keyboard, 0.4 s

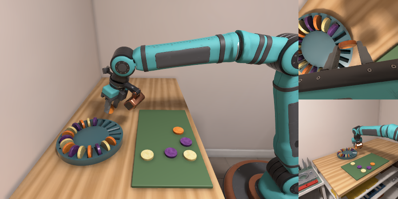R -157 353 620, -32 93 19, 51 0 86, 42. Base. Camera 455, 1 45 89, 100 -1 0

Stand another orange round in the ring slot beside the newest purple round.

> a27 f13 s6 i2 q14 j7 x2
